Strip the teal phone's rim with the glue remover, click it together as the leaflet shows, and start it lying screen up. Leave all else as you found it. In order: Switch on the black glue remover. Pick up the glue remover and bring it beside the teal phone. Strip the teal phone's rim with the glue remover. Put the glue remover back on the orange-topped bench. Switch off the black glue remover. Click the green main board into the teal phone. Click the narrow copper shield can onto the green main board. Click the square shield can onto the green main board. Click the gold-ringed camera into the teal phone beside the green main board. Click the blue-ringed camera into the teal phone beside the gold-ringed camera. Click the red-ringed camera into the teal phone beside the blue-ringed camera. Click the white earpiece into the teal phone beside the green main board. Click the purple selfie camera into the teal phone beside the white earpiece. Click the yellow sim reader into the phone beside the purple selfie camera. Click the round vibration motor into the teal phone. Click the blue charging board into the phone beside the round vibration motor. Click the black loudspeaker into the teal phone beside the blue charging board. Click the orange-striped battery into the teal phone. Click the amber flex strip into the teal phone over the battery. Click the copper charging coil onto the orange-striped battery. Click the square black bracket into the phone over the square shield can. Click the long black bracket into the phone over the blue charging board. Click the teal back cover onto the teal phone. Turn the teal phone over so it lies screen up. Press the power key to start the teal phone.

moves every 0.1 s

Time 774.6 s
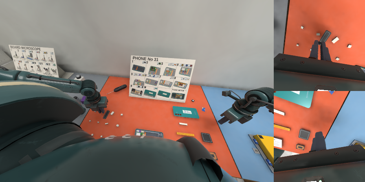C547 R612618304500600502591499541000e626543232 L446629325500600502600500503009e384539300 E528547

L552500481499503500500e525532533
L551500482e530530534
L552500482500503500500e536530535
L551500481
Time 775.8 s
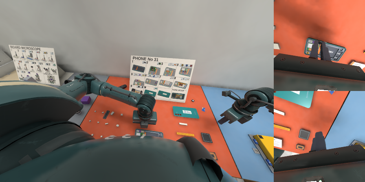C547 R611618302500600502592499540000e624543230 L510629302499600501600501492009e441574330 E528547

L549502482500503499500
L542506484
L535510487499502500500
L523513492499502500500
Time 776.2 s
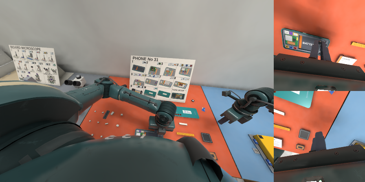C547 R612618304500600502591499541000e626543232 L529631296499600501599501490009e461578327 E528547

L512513496500502499500
L504509499
hold
hold
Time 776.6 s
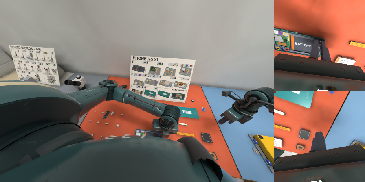C547 R611618302500600502592499540000e624543230 L531635294500600501599500487009e464580325 E528547

hold
L499501499
L499502498
L499503498501501500500
L500504499
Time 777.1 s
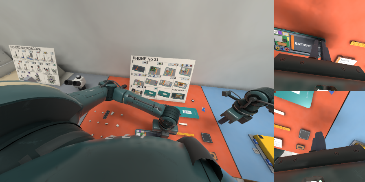C547 R611618302500600502592499540000e624543230 L531636293500600501599500486009e463580325 E528547

L500504500501500500500
L500503500
hold
hold
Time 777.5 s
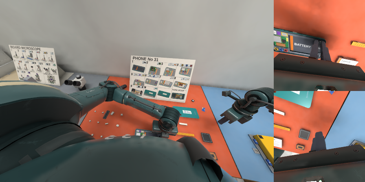C547 R611618302500600502592499540000e624543230 L531637293500600502599500486009e464581325 E528547

hold
L500500500500500500506
hold
hold
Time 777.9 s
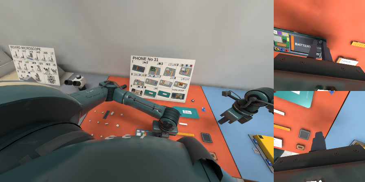C547 R611618302500600502592499540000e624543230 L531637293500600502599500486015e464581325 E528547

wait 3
L500499500
L500497500
L500496501
hold
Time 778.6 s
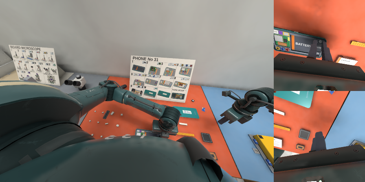C547 R612618304500600502591499541000e626544232 L532636294500600502599500488015e464580325 E528547

L500499500
hold
hold
L501500500500500500485
hold
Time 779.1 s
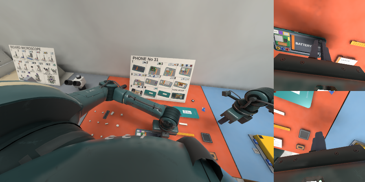C547 R611618302500600502592499540000e624543230 L531636293500600502599500486005e464580325 E528547

L500500500
hold
L501502500
L503504500
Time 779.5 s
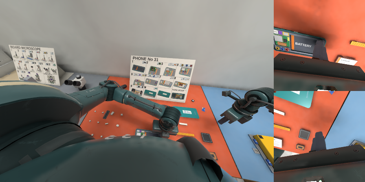C547 R611618302500600502592499540000e624543230 L531636293500600502599500486000e464580325 E528547

L503506500500501500500
L501506500
L500506500
L499509500
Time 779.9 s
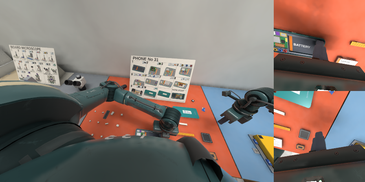C547 R611618302500600502592499540000e624544230 L532637293500600502599500486000e465581325 E528547

L499509500
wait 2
L500501500
L500494500
L500492500
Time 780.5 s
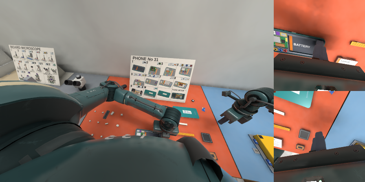C547 R612618304500600502591499541000e626544232 L533637294500600502599500487000e465581325 E528547

hold
hold
hold
L500493500
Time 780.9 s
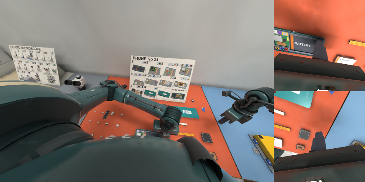C547 R612618304500600502591499541000e626543232 L533635294500600502599500487000e465580325 E528547

L500486500
L500483500
L500486500
L500492500
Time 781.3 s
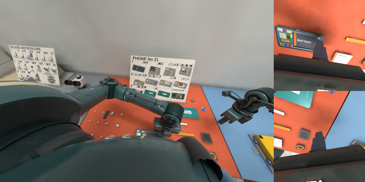C547 R611618302500600502592499540000e624543230 L532629293500600502599500486000e465578326 E528547

hold
L500500500
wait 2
B500497504
B499493510
B498487518
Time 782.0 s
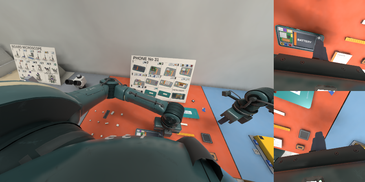C547 R612618304500600502591499542000e627543232 L533629294500600502599500487000e466578326 E528547

B497481526
B496476532
B496472538
B496469543
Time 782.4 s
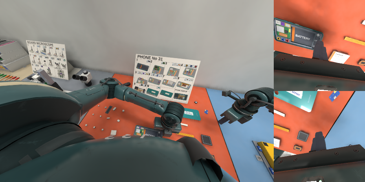C547 R614616302500600502591499541000e628541230 L535626292500600502599500487000e469575325 E528547

B496465547
B495463550
B495462552
B495462552
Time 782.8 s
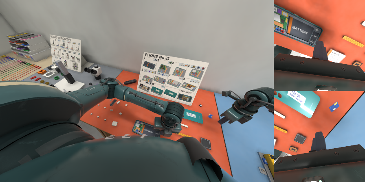C547 R613616304500600502591499542000e628542233 L534627294500600502599500488000e467576325 E528547

B496462552
B496464549
B496466547
B496469543
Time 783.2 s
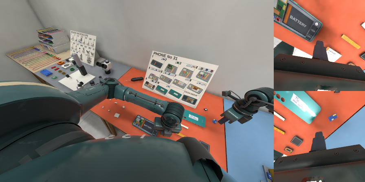C547 R617621305500600502590499543000e633546234 L538631294500600502599500489000e471580324 E528547

B496473538
B496477532
B497481525
B498486518
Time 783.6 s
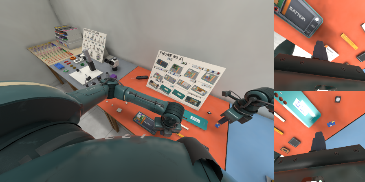C546 R609622307500600502591499542000e623547235 L530632297500600502599500487000e463581329 E528547

B499492511
hold
hold
hold
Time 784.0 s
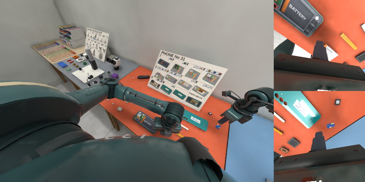C547 R610617308500600502591499541000e625542237 L531627299500600502599500487000e465577331 E528547

hold
R505506501500500500516 L495500508
R510514502 L488499517
R515522503500498500500 L481499527500497500500
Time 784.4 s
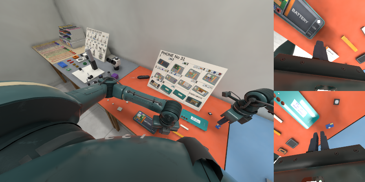C547 R612619309500600502591499541013e624543237 L529627302500600502599500487000e462576333 E528547

R518527504500496500500 L476499534500493500500
R519528504499494500500 L472499540500489500500
R517525504499494500500 L470499543500487500500
R512520503499494500500 L469499544499486500500
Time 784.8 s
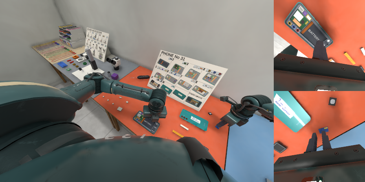C547 R620630311500600500588500548016e623549240 L518627318500600502600500501000e446572335 E528547

R508515501500495500500 L469499544499486500500
R503508500 L468499544500486500500
L469499544500486501500
R500500500 L469498544500486501500
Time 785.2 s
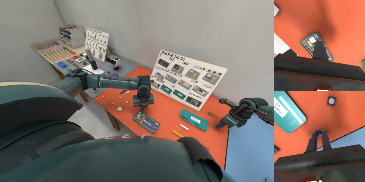C547 R621634311500600500586500552016e622551241 L505626336500600501598500521000e431567335 E528547

L469498545500486500500
L469499544500486500500
L469499544500486500500
L469499544500486500500
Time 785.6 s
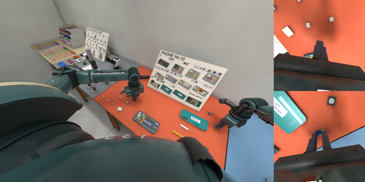C547 R622634311500600500586500551016e622551241 L492625354500600500591500540000e421563333 E528547

L469498544500486500500
L469499544500486500500
L470498543500486500500
L473499538500487500500
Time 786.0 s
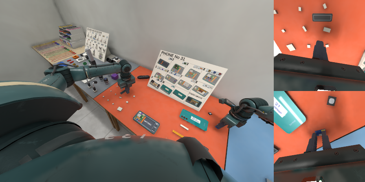C547 R622634311500600500586500551016e622551241 L479625372500600500581500558000e417560332 E528547

L477499532501487501500
L483499524501488501500
L489499517500491500500
L494500509500495500500
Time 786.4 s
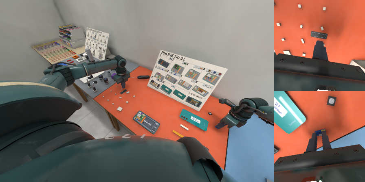C547 R622634311500600500586500551016e622551241 L471624383500600500571500571000e417560333 E528547

hold
hold
hold
R501502501
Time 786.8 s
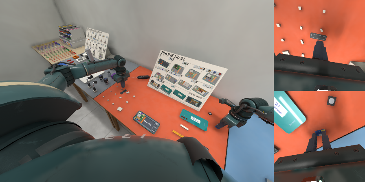C547 R622634311500600500586500551016e622551241 L471624384500600500570500572000e417560333 E528547

R501503501
R500505501501499500500
R500505500
R500505500
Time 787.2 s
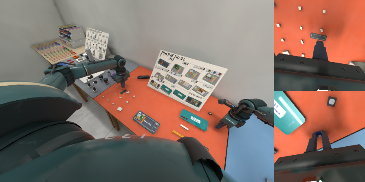C547 R622636311500600501585500552016e622552241 L471624384500600500570500572000e417560333 E528547

R500503500
R500503500
R500502500
hold
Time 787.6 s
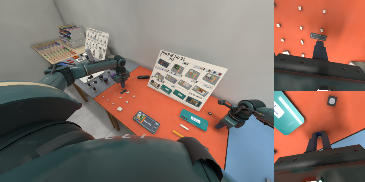C547 R622637311500600501585500552016e621552242 L471624384500600500570500572000e417560333 E528547

hold
R500501500500500500497
hold
R500502500500500500497
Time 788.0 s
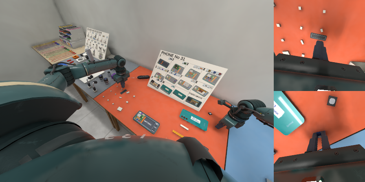C547 R622637311500600501585500552013e621552242 L471624384500600500570500572000e417560333 E528547

hold
R500501500500500500497
hold
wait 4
R500500500
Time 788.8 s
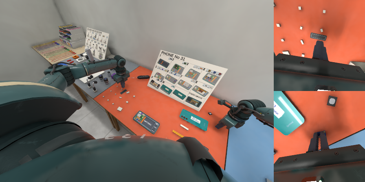C547 R622637311500600501585500552008e621552242 L471624384500600500570500572000e417560333 E528547

R500497501
R498489501
R493481501
R481479500500499500500
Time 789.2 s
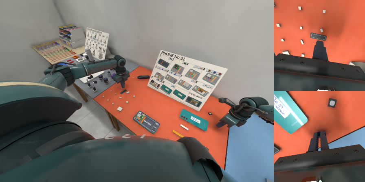C547 R620632311500600501585499552008e622550241 L471624384500600500570500572000e417560333 E528547

R467482499500497500500
R455488499500495500500
R449494500500494500500
R446498500500494500500e494497515
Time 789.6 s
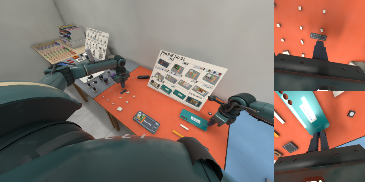C547 R601628311500600501581499558008e622548242 L471624384500600500570500572000e417560333 E528547

R446499499500495500500
R446499499499494500500
R447500499499494501500
R447501500500494501500
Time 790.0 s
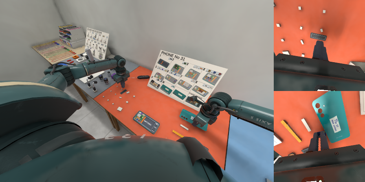C547 R579628311500600501576500565008e618548250 L471624384500600500570500572000e417560333 E528547

R446501500500494500500
R446500499499494500500
R446500499499494500500
R447500500500494501500
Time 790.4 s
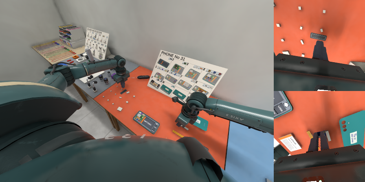C547 R556628311500600500570500571008e610551261 L471624384500600500570500572000e417560333 E528547

R447500499500494501500e473503528
R447501499500495500500
R449502500500495500500
R456507500500494500500
